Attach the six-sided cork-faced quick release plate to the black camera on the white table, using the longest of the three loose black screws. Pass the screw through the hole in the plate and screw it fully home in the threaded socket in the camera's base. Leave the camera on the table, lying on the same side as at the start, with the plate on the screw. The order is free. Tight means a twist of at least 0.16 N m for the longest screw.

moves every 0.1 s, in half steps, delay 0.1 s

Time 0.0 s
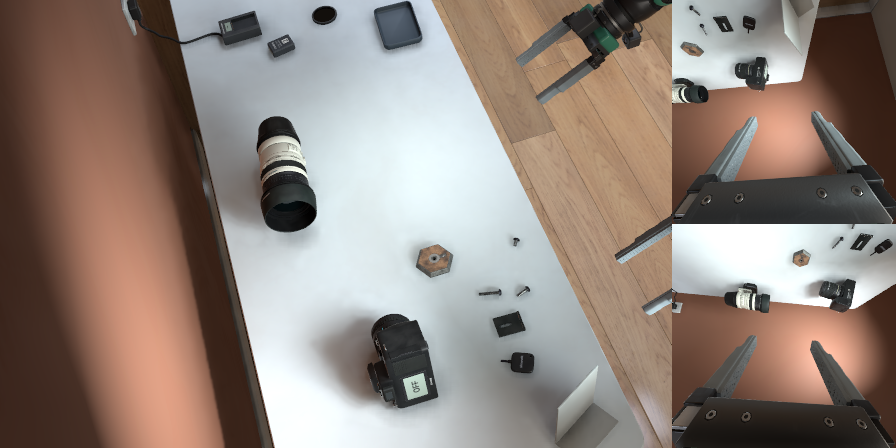C554 R537799531418554479525500403080e645780558 L562806434418554479525500403080e671780461

hold
B503500500
B512499500
B524498500
B536498500
B547497500
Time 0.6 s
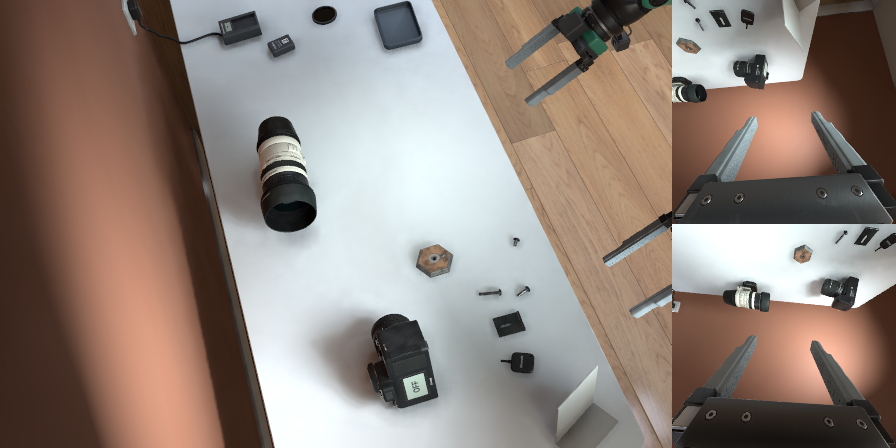C554 R530799529418554479525500403080e640780557 L555806433418554479525500403080e666780461

B555496500
B561496500
B565496500
B566496501
B565496501
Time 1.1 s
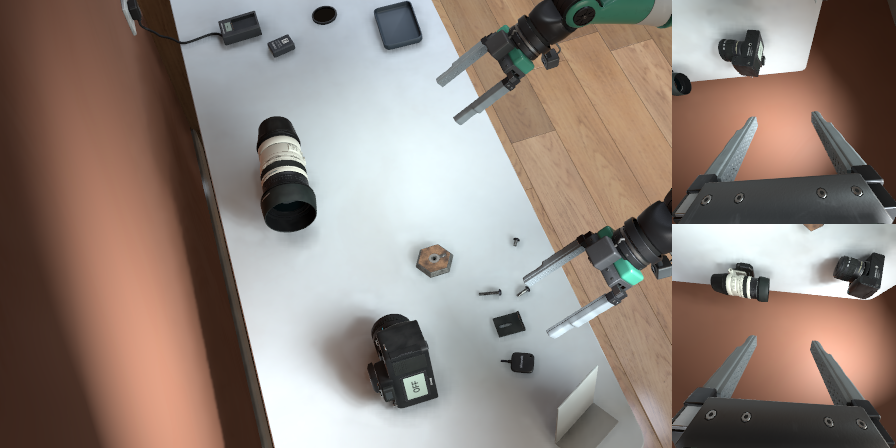C554 R500799523418553479525500403080e611780552 L524806427418554479525500403080e637780455

B561496500
B556496500
B548497500
B538498500
B527498500
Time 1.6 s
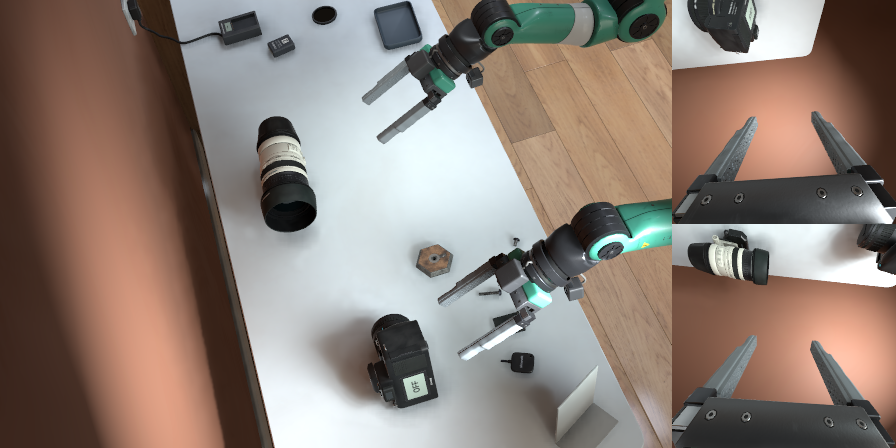C554 R470799518418553479525500403080e580780546 L495805421418554479525500403080e606780449

B515499500
hold
hold
hold
hold
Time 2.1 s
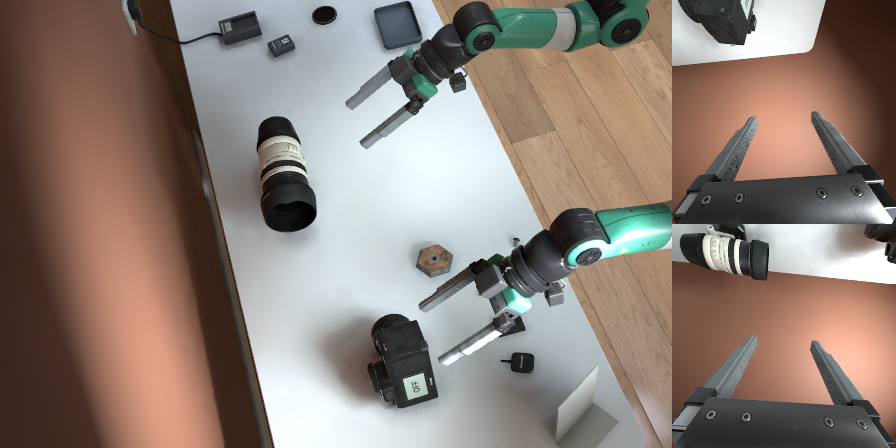C554 R465799517418554479525500403080e572780544 L490806420419554479525500403080e598780448

hold
R515534476497502490460 L511502480472502502460
R531566449493504481460 L523504462444502504460
R548594430490506475460 L534502458420508506460
R557604423492508471500 L540496468408514504500
R564606426492508471461 L539490492401522503463
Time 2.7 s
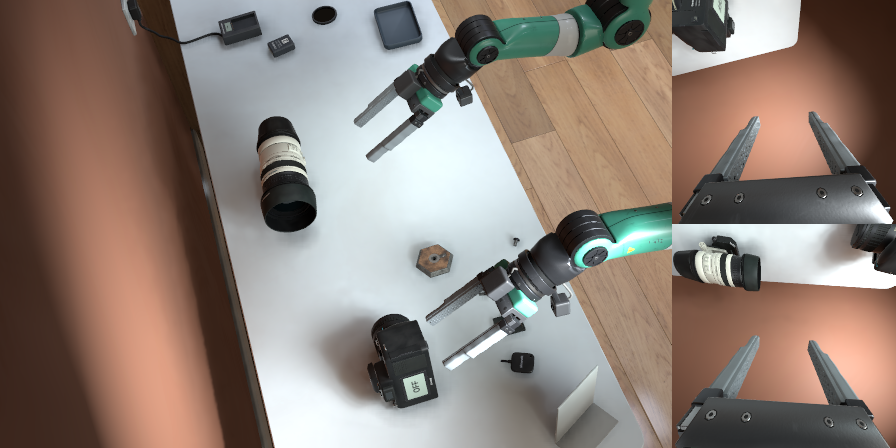C554 R468806511422559479523495403065e573780543 L492806415417547469524480405065e602781449

R570604427494510473500 L537486519401530503500
R575604432496510474500 L532488554410540506500
R581604435498510474500 L531490584425546511500
R586602440498508476500 L531494613448552518500
R591600446501508478500 L536498632469556523500
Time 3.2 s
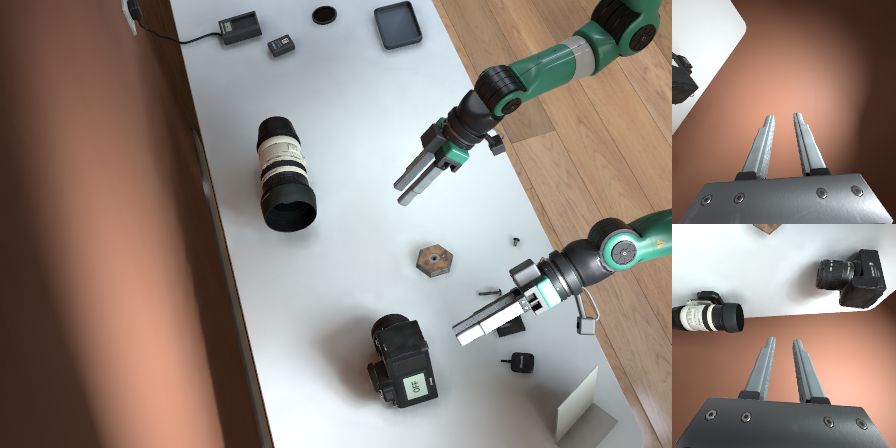C554 R481827497432571481515488402026e576780538 L499804419409521465510428431028e615784453

R596598453503508479500 L546500645482558525500
R599596459503510481500 L556500645485558524500
R604594466506510483500 L556504629483550519500
R605590472506510485500 L548508604480540513500
R592576480506508487500 L533508568485526506500
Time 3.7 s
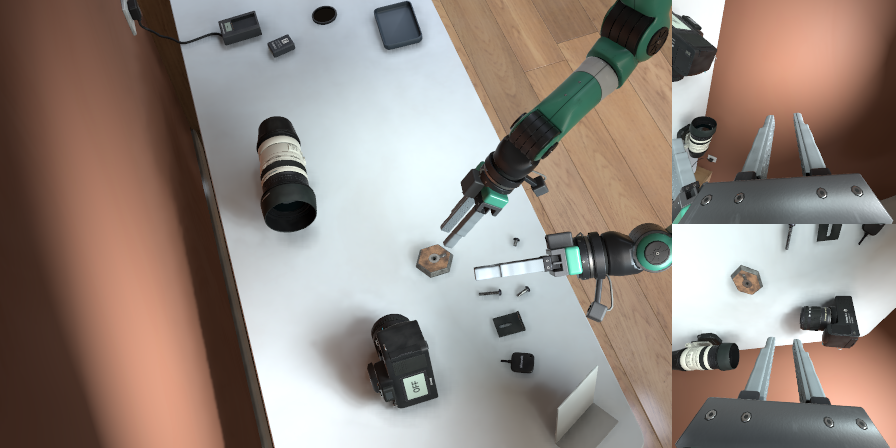C554 R499846487441580486507488401026e579780534 L508804445400503498499417444028e628784455

R575560487
R547538493
hold
R510508499
hold
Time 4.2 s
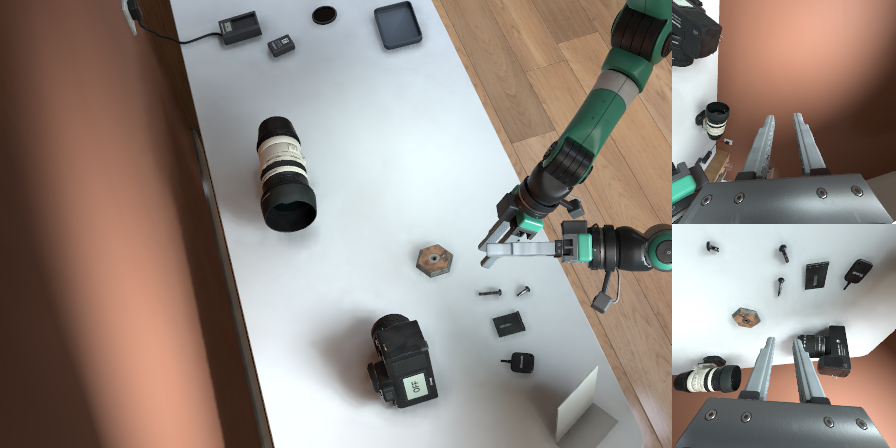C554 R513857484445583490502490401026e582780532 L513805453400500509495414450028e631783455

hold
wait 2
R500508500e500508498 L500508500e500508500
R500522500e500522498 L500522500e500522500
R500542500e497538496 L500542500e498538500
R500558500e495548495 L500558500e496550501
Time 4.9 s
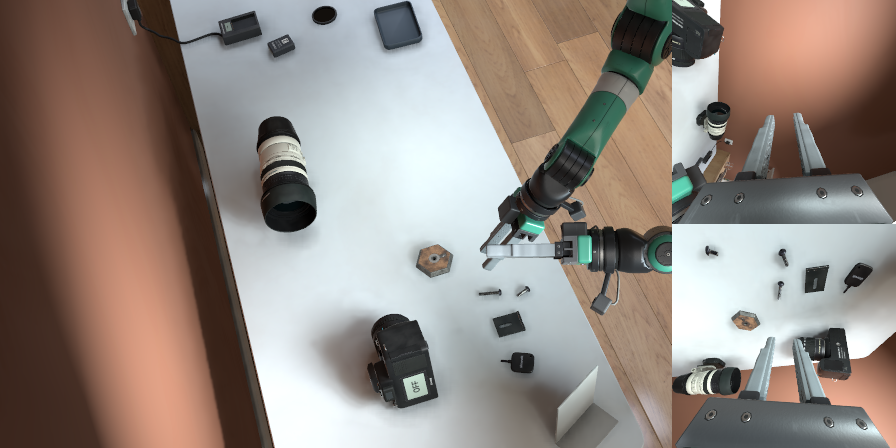C554 R513859484445583490502490401026e582781532 L512806453400500509495414450028e631784455

R500564500e495552495 L500564500e496556501
R500564500e497554494 L500566500e496556501
R500560500e497554496 L500560500e498556500
R500554500e500556498 L500556500e500556500
R500554500e500556500 L500554500e500556500
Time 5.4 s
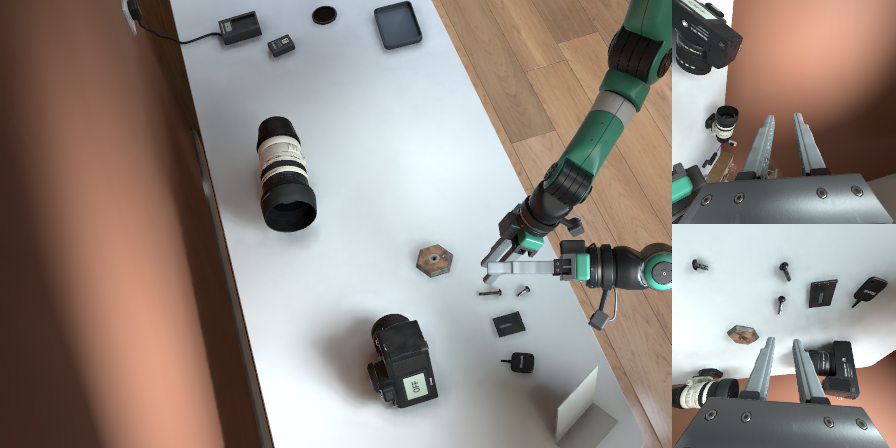C554 R513871484445583490502490401026e581791531 L512818453400500509495414450028e630794455

R500554500e500556500 L500554500e500556500
R500554500e500556500 L500556500e500556500
R500548500e502558502 L500548500e502556502
R500534500e505550505 L500534500e506548501
hold
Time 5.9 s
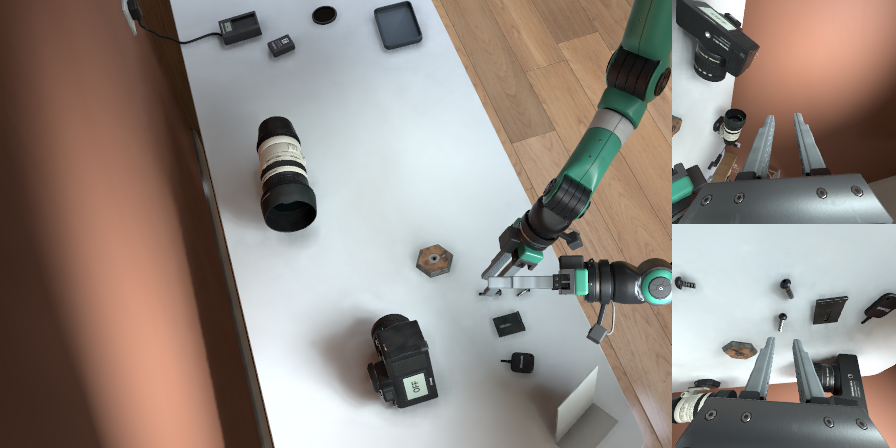C554 R513881484445583490502490401026e582801532 L512829453400500509495414450028e630805455

hold
L500502500
hold
hold
R494516501506508497500
R488532504512514496500
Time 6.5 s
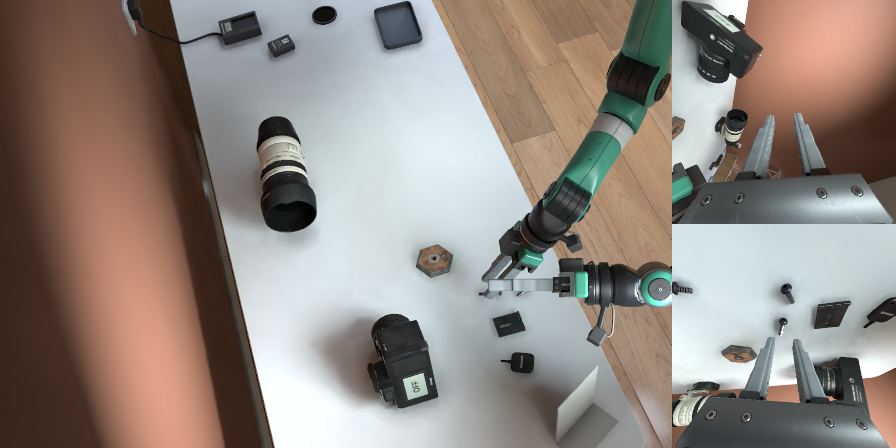C554 R513883484446583490502490401026e582806532 L512830453400500509495414450028e631809455

R488536504517514491500
R493532505519510489500
R499520504
R500510502507502495474
hold
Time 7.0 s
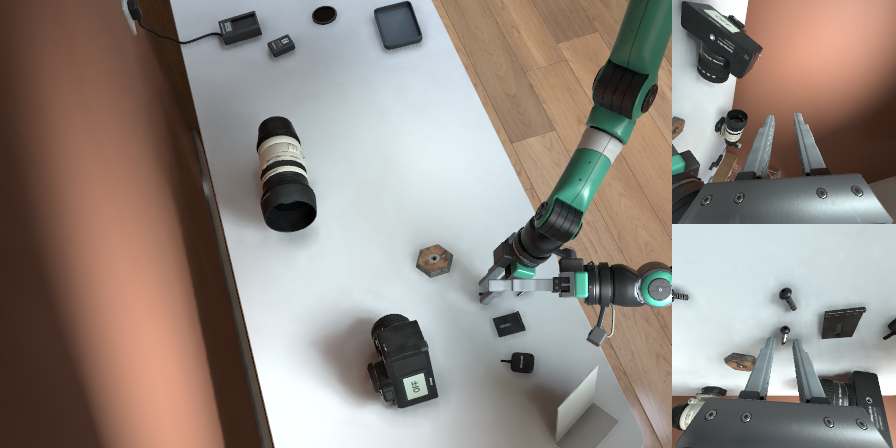C554 R511889485450586502495500400026e574800522 L512830453400500509495414450028e631809455

R500502500
hold
hold
hold
R498498500498500500500
R495482497489500508500
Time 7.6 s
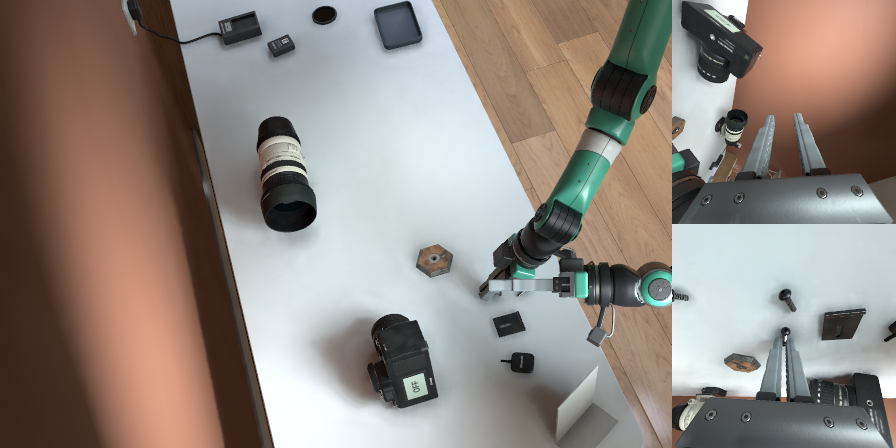C554 R511889485450587503495500400005e574799521 L512830453400500509495414450028e631809455

R493458493476500518500
R489424483461502526500
R484392476452502530500
R477368465444504529500
R471354456439504523500
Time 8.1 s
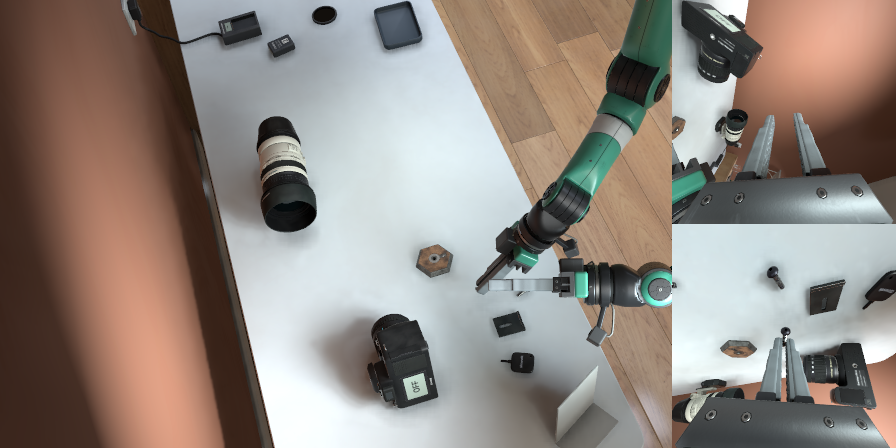C554 R510877482440579487495480402005e582805532 L512830453400500510495414450028e631809455

R467348444436504518500
R462348437435502514500
R459352429437500512500
R454354424436498508500
R451360416436496504500
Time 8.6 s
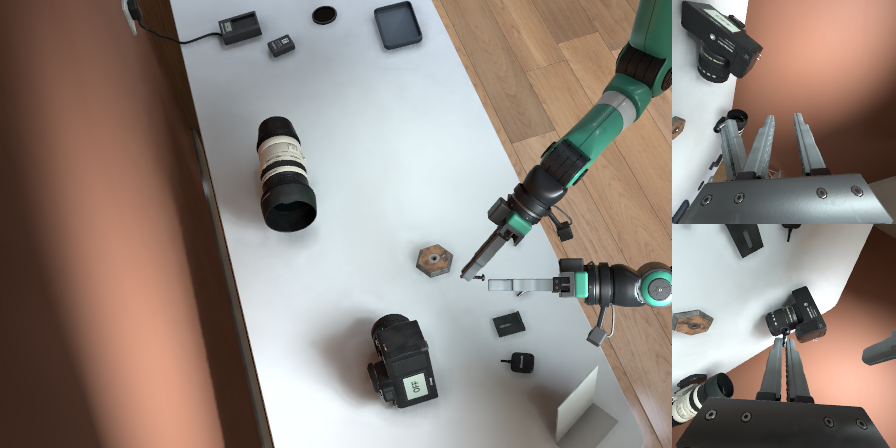C554 R503849471431560459498442418005e587808540 L512830453400500510495414450028e631809455

R451374414435494498500
R456412424444494490500
R467452440453496485500
R479480465470498486500
hold
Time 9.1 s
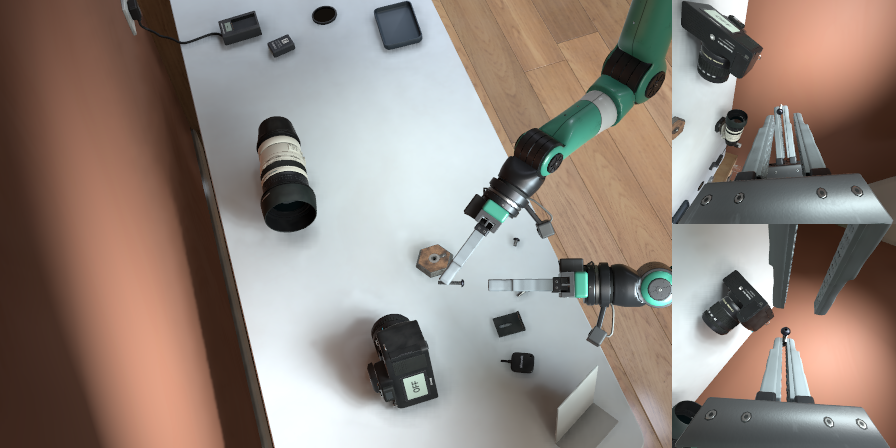C554 R494831456435543438497416446005e581806536 L512830453400500509495414450028e631809455

hold
R500500498
hold
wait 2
L480500501498502500494
L458500502
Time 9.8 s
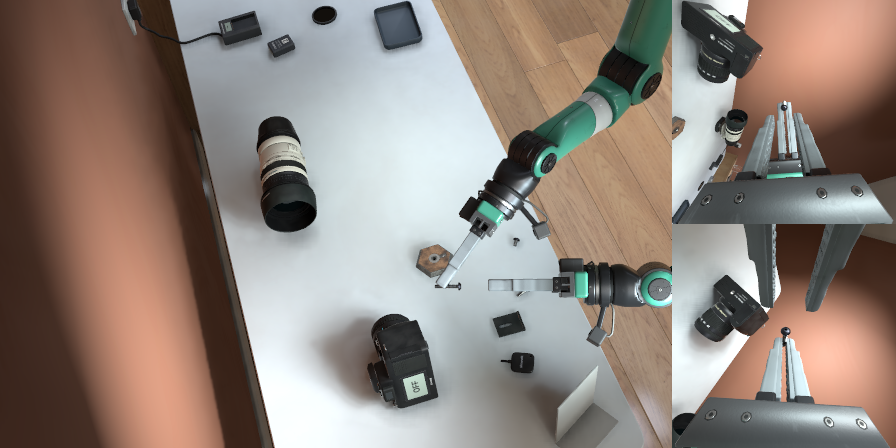C554 R493830455436541436495414450005e579806535 L512830453400500509495414450028e631809455

L440500505
L434502506
L446502504
L460502502
L476502502
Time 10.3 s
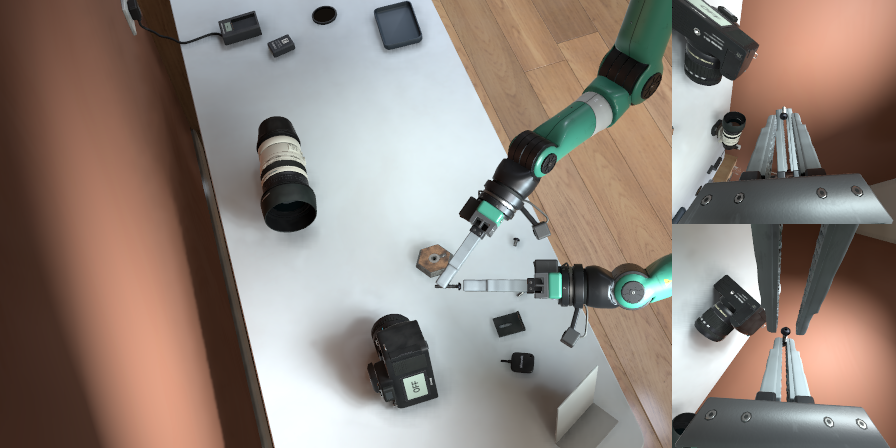C554 R493830455436541436495414450005e579806535 L502830454401500510495413451022e621809454

hold
hold
hold
hold
L500500500500500500478
hold
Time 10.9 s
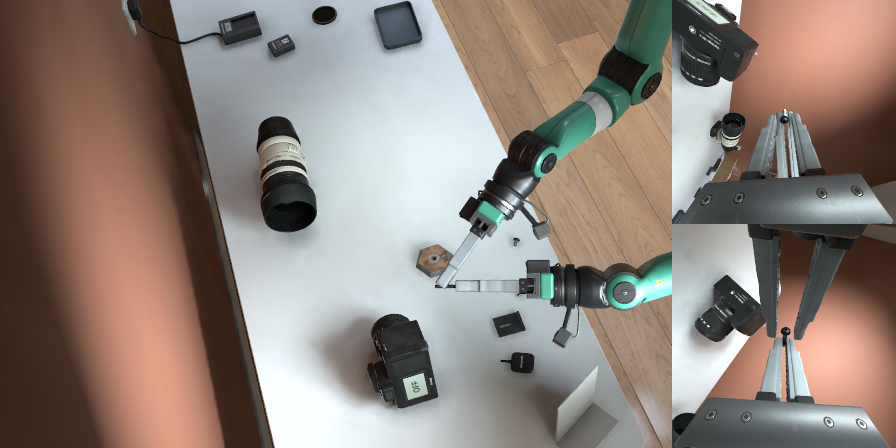C554 R493830455436541436495414450005e579806535 L500830454401500510495413451022e618809453

hold
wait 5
R500500498500500500517
hold
hold
R500500500
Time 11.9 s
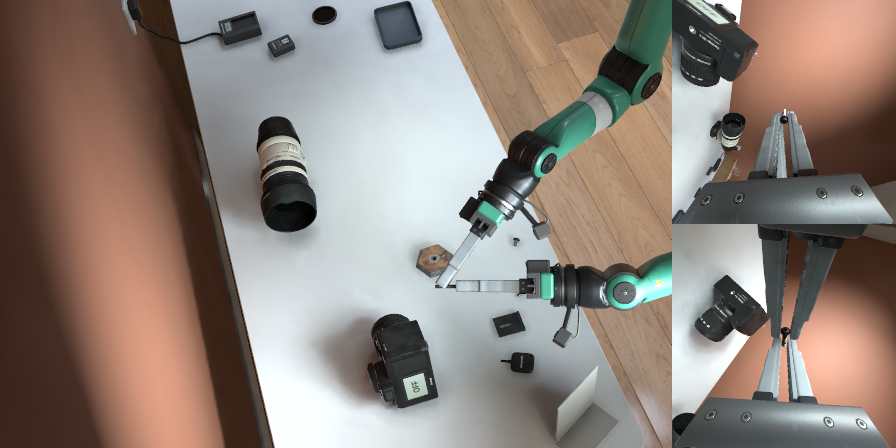C554 R493830455436541436495414450016e579806535 L500830454401500510495413451012e618809453

hold
hold
R511496519504500501504
R528490552511500506500
R534496590526498512540 L505494505491506505500
R524516618545496519540 L513482516474518518500
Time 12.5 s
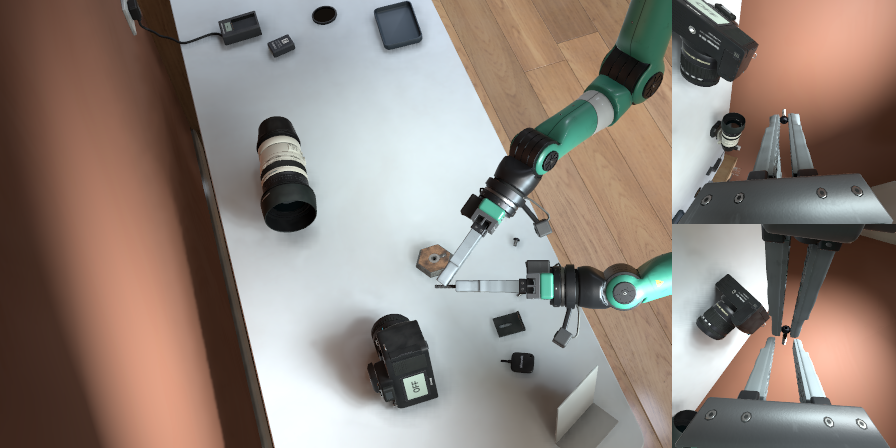C554 R495830457435542436495415448026e581806537 L500830454401500510495413451012e618809453

R503538629560494523540 L520466527458528529500
R488556633571492526500 L528452538449534536500
R478570633574490523500 L535444547447536540500
R473576631576488521500 L542442552448538542500
R470582626578486519500 L545440554448538544500
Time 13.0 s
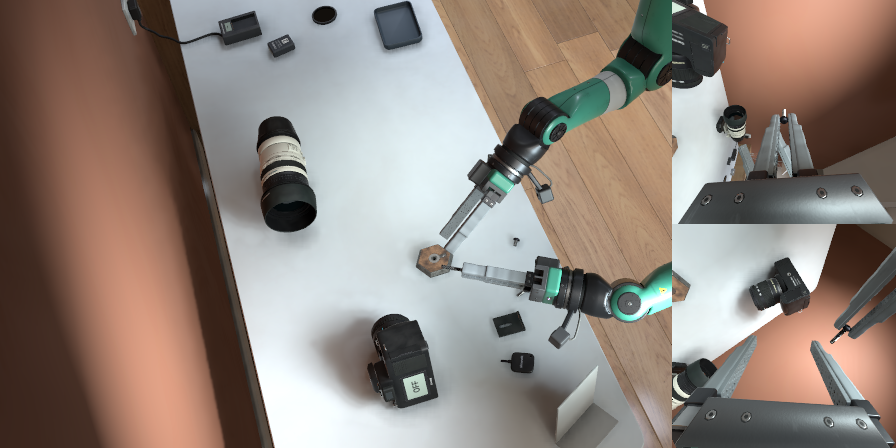C554 R497836481431554451509439421080e589809545 L504824459405488528505404473012e618809453

R470588620581484516500 L545440554448538544500
R473584603579484512500 L544442552450538544500
R479570576568486508500 L546444550450538544500
R487550546549490505500 L546448548450538544500
R494528525 L545452546450540542500
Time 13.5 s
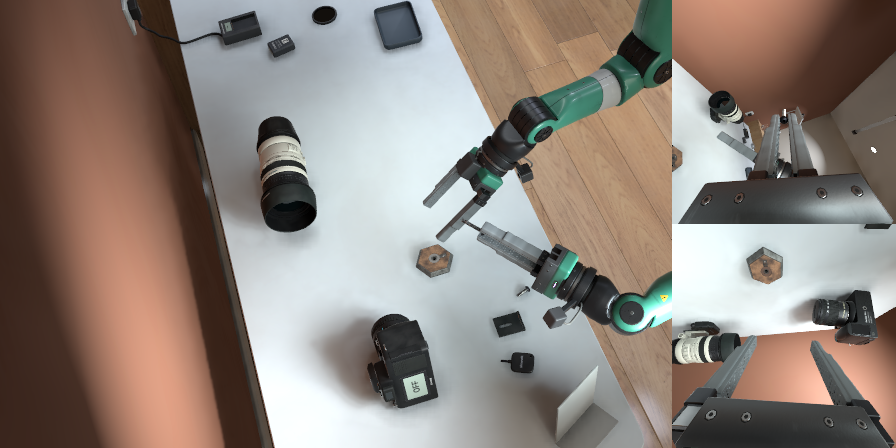C554 R492852502429566475522487403080e589809546 L512812470421476556530405502012e616809452

R498512510514498502500 L543456544452540542500
L540460540452540542500
L538464537452540542500
L536468535451540540500
L533474529451540538500
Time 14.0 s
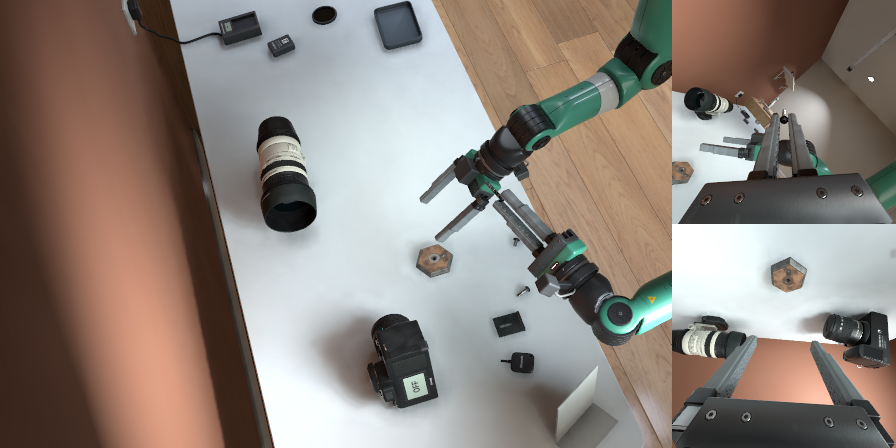C554 R491855506429568482525500403080e588809546 L521804478446479581559422519012e609808449

L530480526453540535500
L523486521458538531500
L518492513465532525500
L511496508474524518500
hold
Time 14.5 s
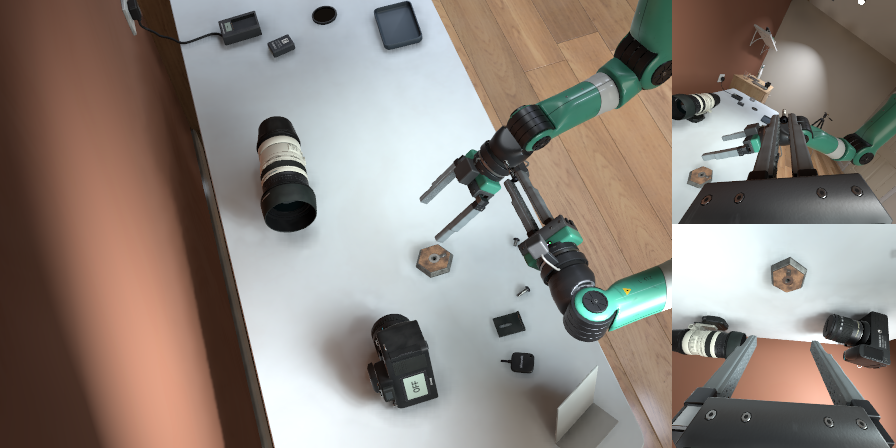C554 R491855506429568482524500403080e588809546 L526800483472496596580445522012e599805444

hold
hold
hold
hold
R500504500 L500504500
R500516500e500514500 L500514500e500514500
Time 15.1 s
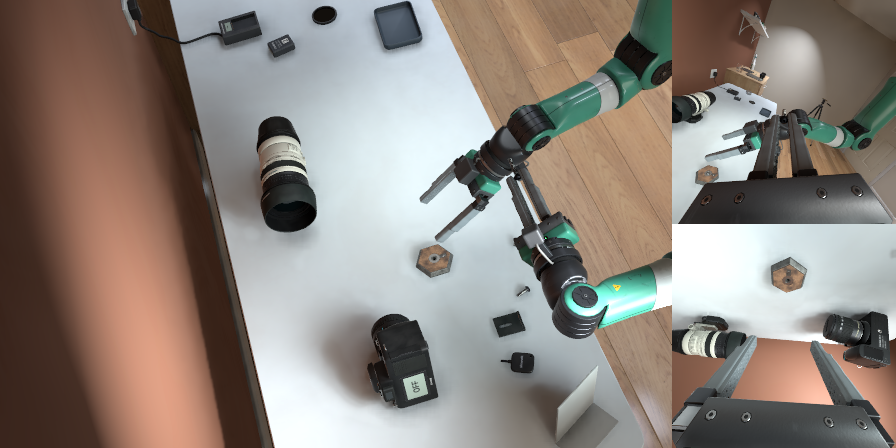C554 R491856506429568482524500403080e588809546 L527800483478501597584450520012e596804443

R500532500e500532500 L500532500e500532500
R500550500e500548500 L500550500e500548500
R500564500e498556500 L500564500e500556500
R500568500e498558500 L500568500e500558500
R500564500e500558500 L500564500e500558500
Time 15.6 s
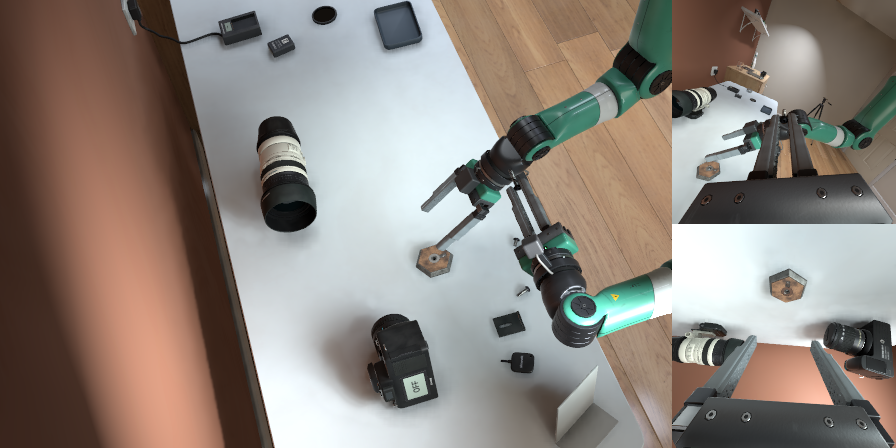C554 R491864506429568482524500403080e588814546 L527808483478501597584450520012e596810443

R500562500e500558500 L500562500e500558500
R500558500e500558500 L500558500e500558500
R500558500e500558500 L500558500e500558500
R500556500e500558500 L500556500e500558500
R500554500e500558500 L500554500e500558500
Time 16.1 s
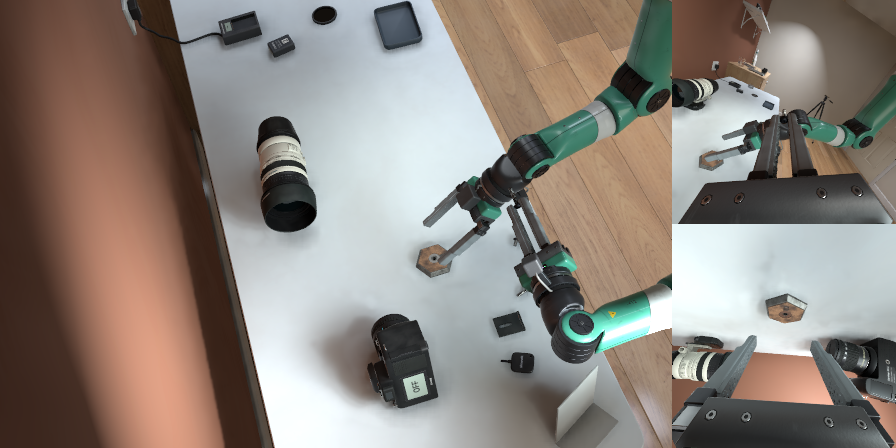C554 R491875506429568482524500403080e588826545 L527820483478501597584450520012e596821443

R500546500e500558500 L500546500e498558500
R500532500e500546500 L500532500e498544498
R500516500
hold
hold
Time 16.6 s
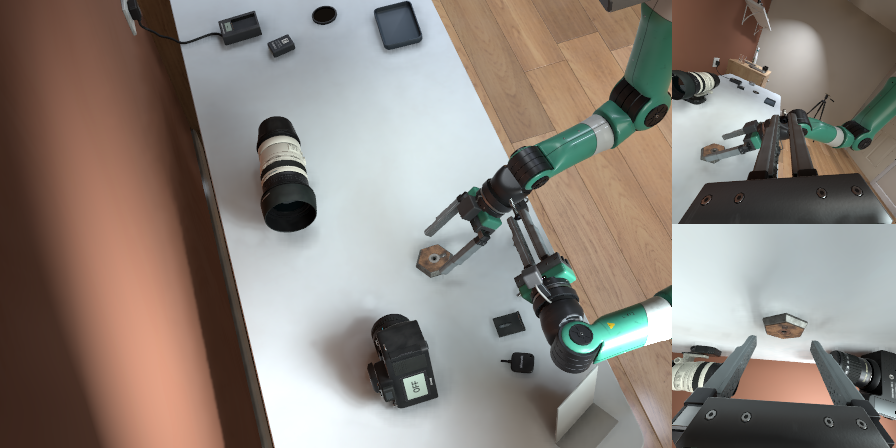C554 R491882506429568482524500403080e588835546 L527827483478501597584450520012e596831443

hold
R496516501500498500500 L500500500
R492528499
R490536500
R494534499500498498500
R496526501
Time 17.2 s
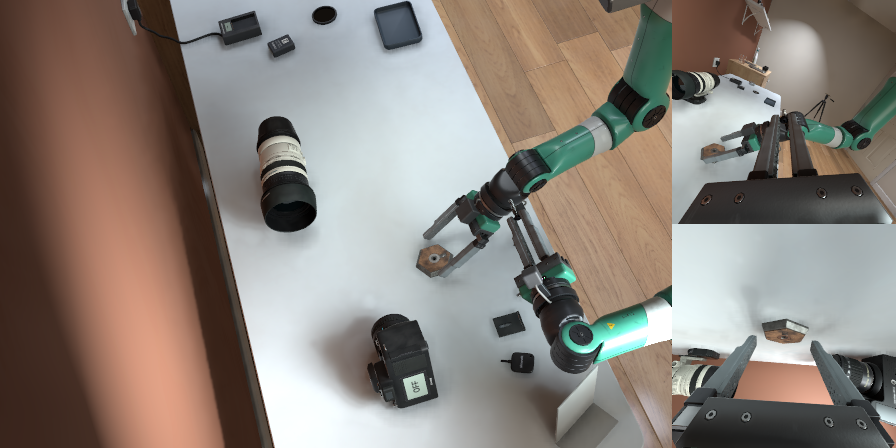C554 R490886506429568482525500403080e587836545 L527827483478501597584450520012e596831443

R498514500500500500460
R500506500500500500460
R500504500500500500460
R500504500500500500460
R500504498500500500460
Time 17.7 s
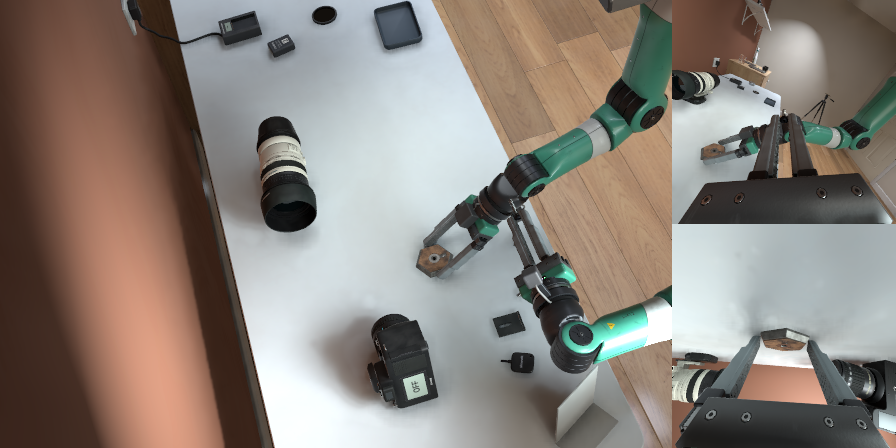C554 R489888506429568481526500403065e586835545 L527827483478501597584450520012e596831443

R500504498500500500490
R502496500498500500490
R508458501483504507490
R518412501463508512500
R535376505441512511500
R550360507422516508500
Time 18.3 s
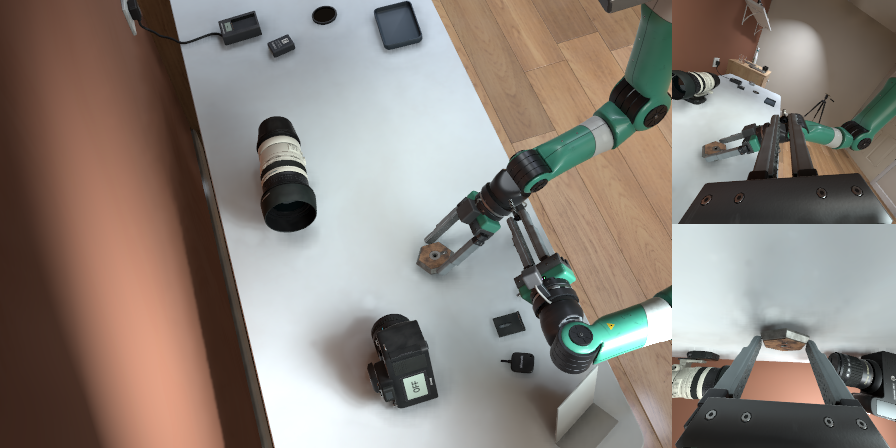C554 R490884505427565478524494403065e589836547 L527827483478501597584450520012e596831443

R562356507411516501500
R570356506404514496500
R576358505402512493500
R579362502401510489500
R583366498401508485500
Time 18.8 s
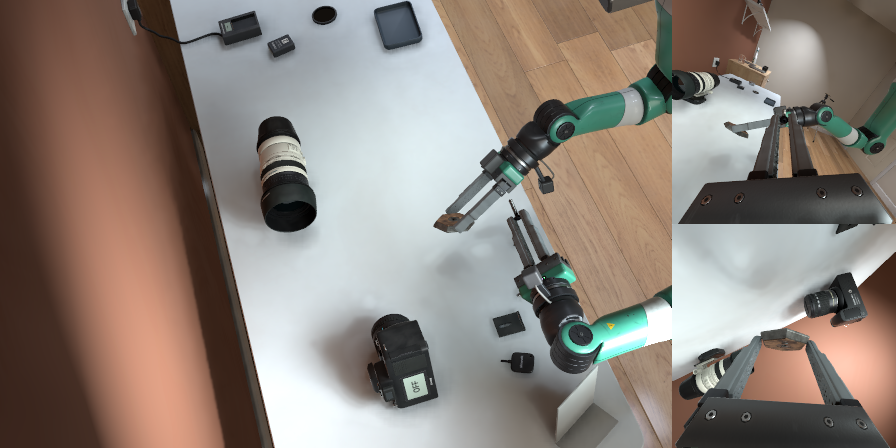C554 R502857507423545455515443419065e607836554 L527827483478501598584450520012e596831443

R584372491400504483500
R580382480402496478500
R574394469406490478500
R560418457426484481500
R545444451450482487500
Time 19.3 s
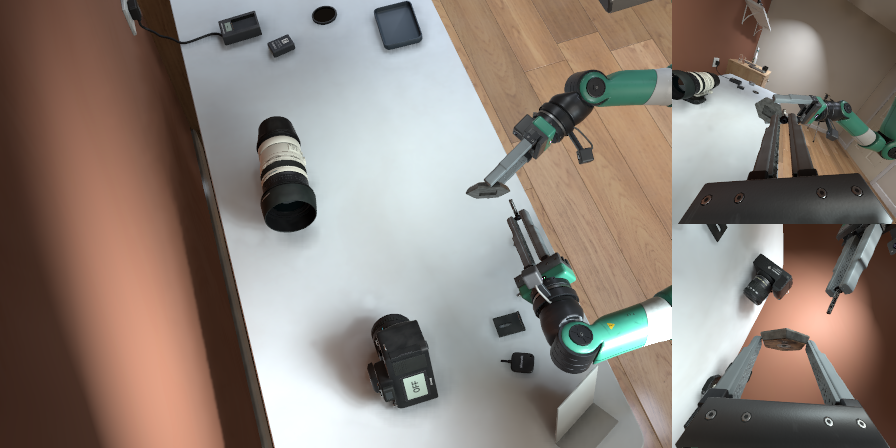C554 R518834504426517435504405470065e623832555 L527827483478501597584450520012e596831443

R529470461472484492500
R515486476
R506494489494494499500
hold
hold
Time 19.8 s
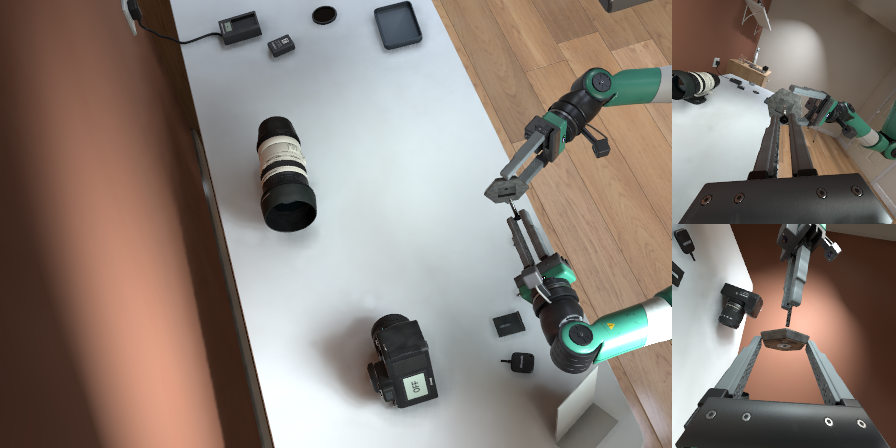C554 R523827498432506427500400492065e624831556 L527827483478501597584450520012e596831443

hold
hold
L496502517500498500500
L493504533498496498500
L494504537
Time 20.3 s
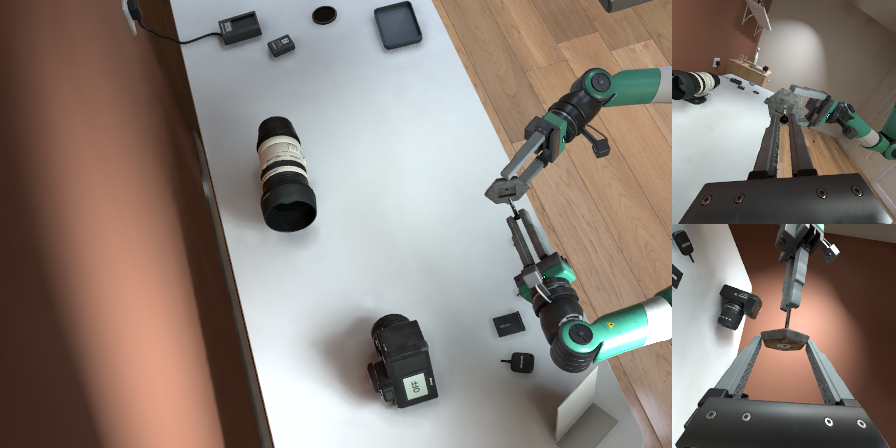C554 R523827497433505426500400493065e624831556 L527827484477501597584450520012e596831443

L494502529
R500500500 L496500517
L498500510
L499500508
hold
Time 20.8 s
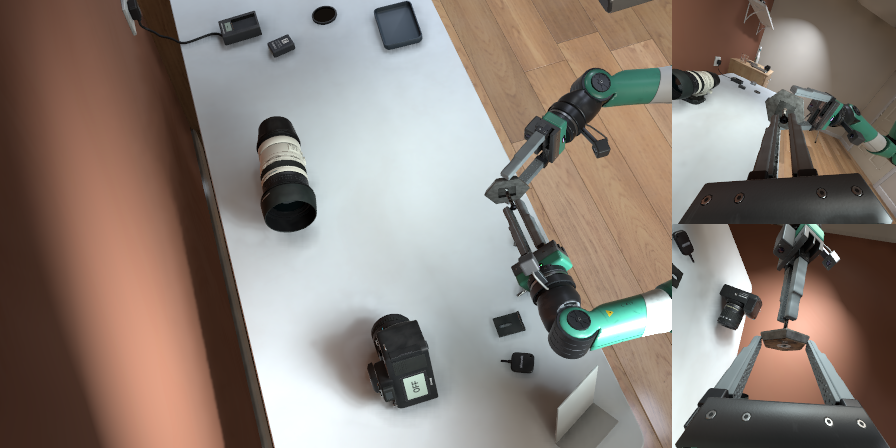C554 R523827497433505426500400493065e624831556 L526827489476503597583449522012e597832446

L501498506
L503498506
L503498506
L503498506502502502500
L499500506506510501500
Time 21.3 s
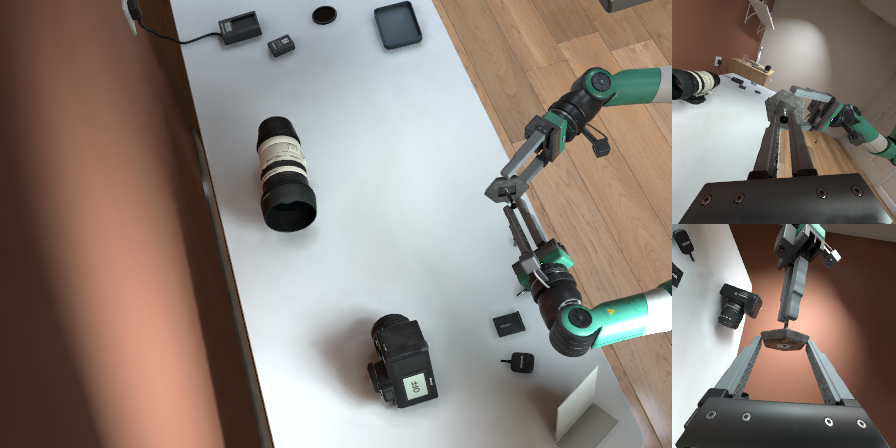C554 R523827498432505427500400493065e624831556 L526827489476503597583449522012e598832446

L497502505510518502500
L493504505512524502500
L491504505513526504500
L493502507510520502500
L495502509
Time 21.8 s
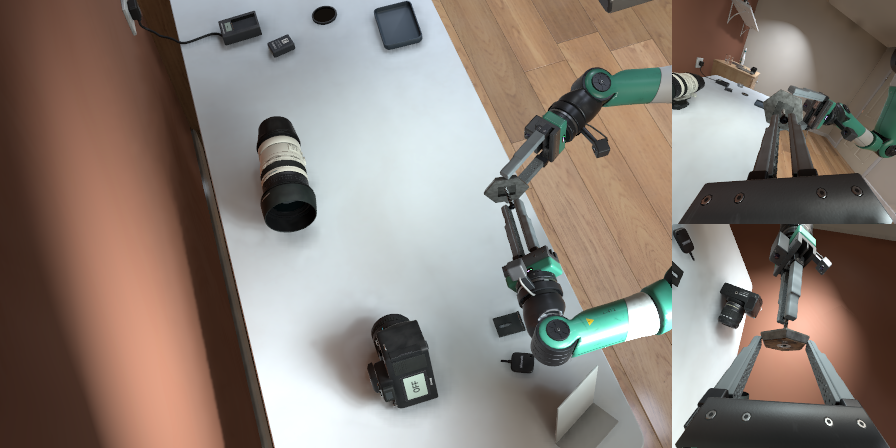C554 R523827498432505427500400493065e624831556 L525827490488495599586450508012e591829444

hold
hold
L497500509
hold
hold
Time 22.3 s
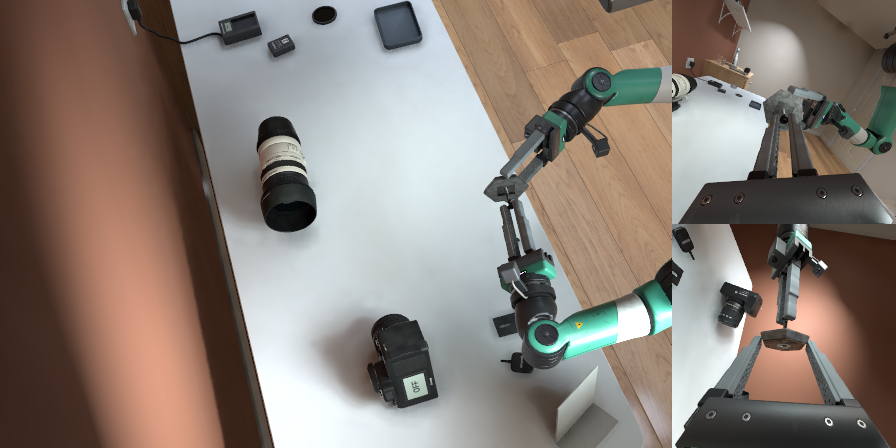C554 R523827498432505427500400493065e624831556 L525827490491493599586450504012e587828444

L498502502
L499502496498498500500
L502502486494490501500
L505500477490482500500
L510498472488476498500
L512496472487474496500
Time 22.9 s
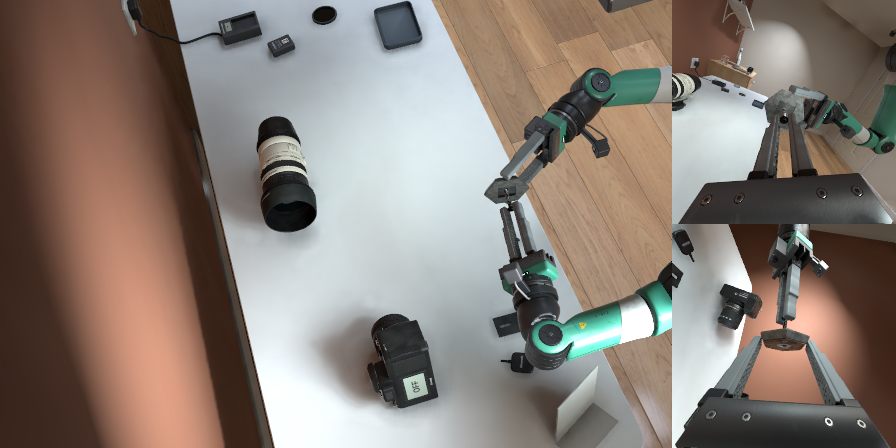C554 R523827497433505426500400493065e624831556 L525828488488496599586450509012e589829443

L507498481490480498500
L504498489
hold
hold
hold
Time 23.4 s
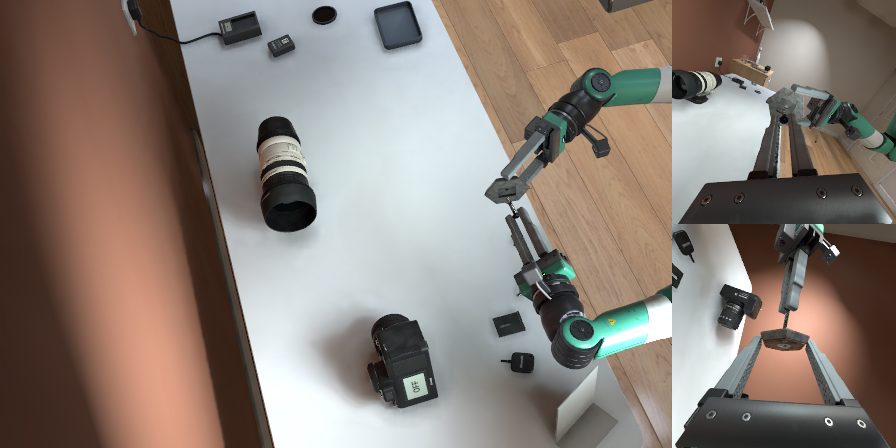C554 R523827497433505426500400493065e624831556 L526827485476502597584450522012e597832444

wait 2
L498500510502504500500
L497498521502508500500
L496498525502508500500
L497498521
L498500514
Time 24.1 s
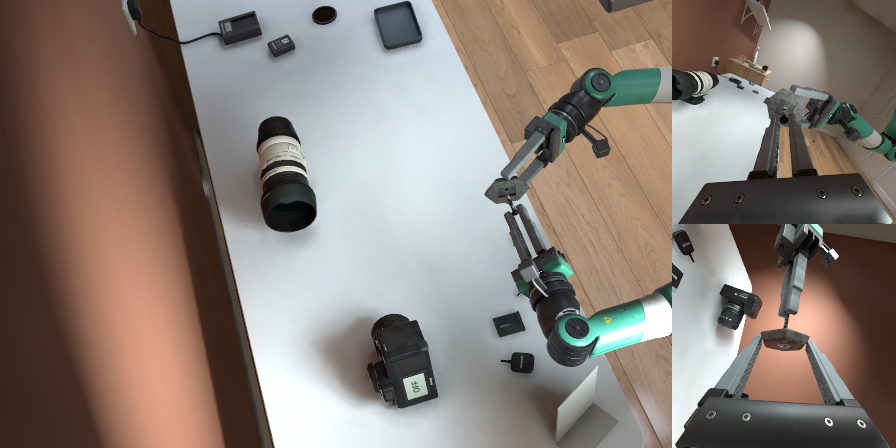C554 R523827497433505426500400493065e624831556 L526827487479502598584450519012e596831444

L500500510
L499500508
L499500506
L501498504
L501498504
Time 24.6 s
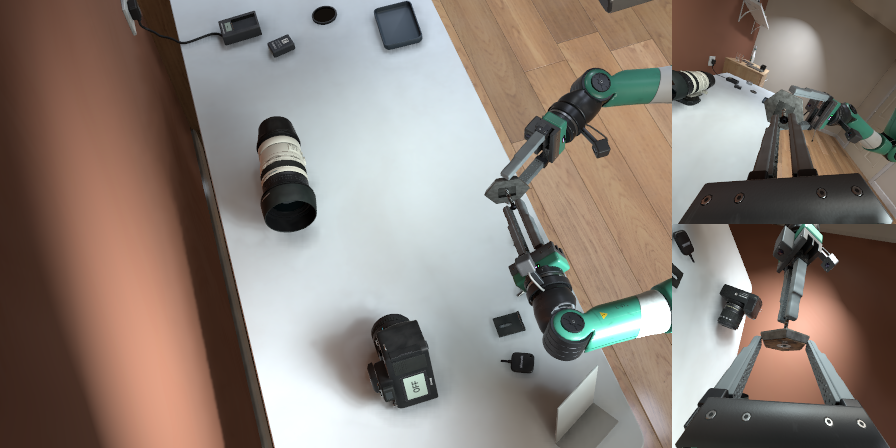C554 R523827497433505426500400493065e624831556 L526827489479502598584450518012e595831445

L503498504
L503498504502502502500
L501500504504510501500
L496502503510518502500
L492504501512524502500
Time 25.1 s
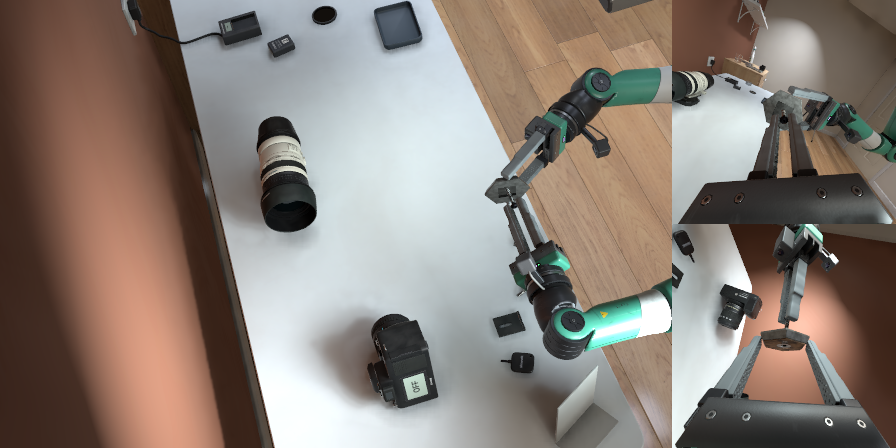C554 R524827497433505426500400493065e624831556 L526827490480501598585450517012e595831445

L492504501515524504500
L492502503510518502500
L495500505
L497500505
hold
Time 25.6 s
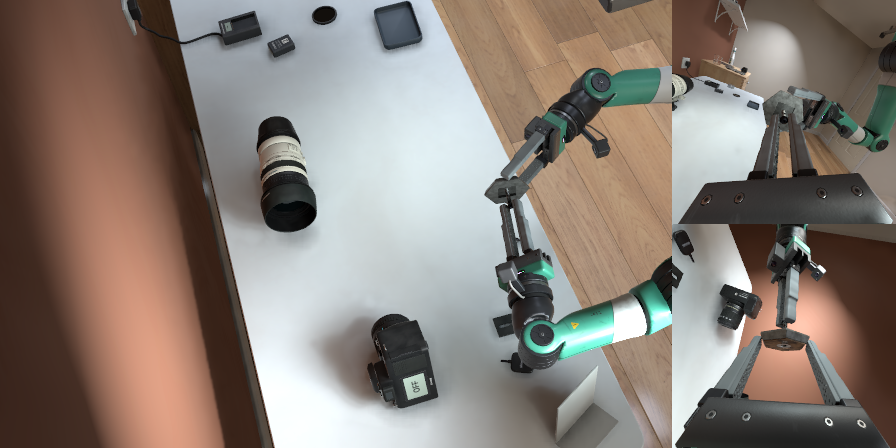C554 R523827497433505426500400493065e624831556 L525827490494493600587450502012e586826443

hold
hold
L499500506498496500500
L498500512498494500500
L499500518
L497498523
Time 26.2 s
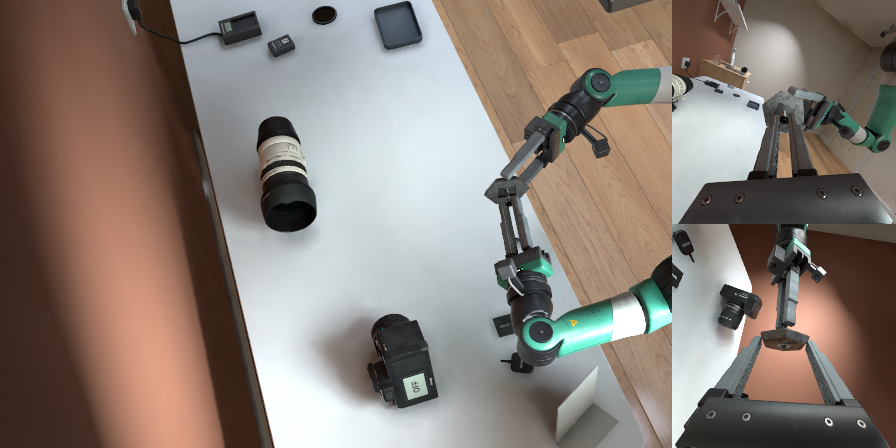C554 R523827497433505426500400493065e624831556 L525827492493493600587451503012e586827444

L497498521
L498498516
L500500510
R500500500500500500515
hold
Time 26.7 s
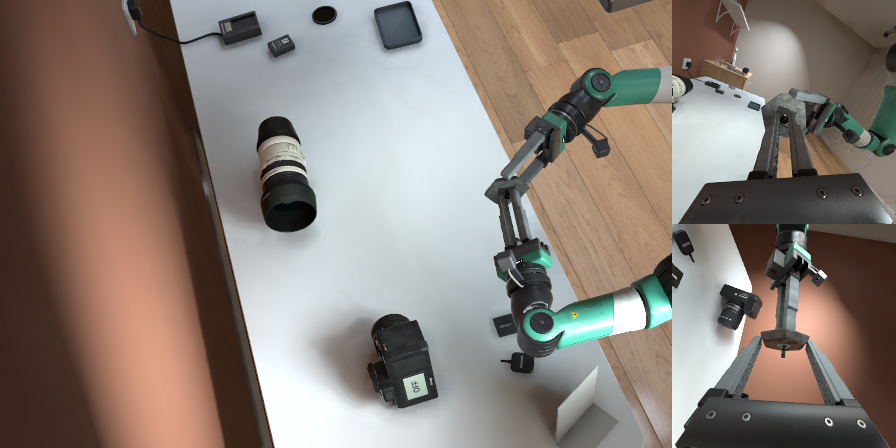C554 R523827497433505426500400493065e624831556 L524827495492493599587451504012e587828445

hold
hold
R505500505
R527500532500504500500
R549498557 L498496498500498500500
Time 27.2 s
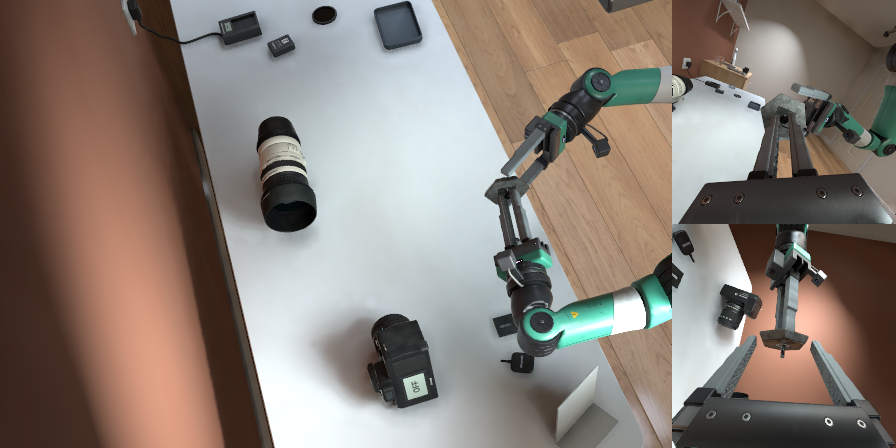C554 R524827498433505426500400493080e624831556 L524827495492493599587451504012e587828445

R549496555498506500500 L495480497494484503500
L491460493491470505500
R514496514 L483448484492454499500
R503498504500500502500 L480448477499446490500
R493502495511498506500 L477456469509442478500
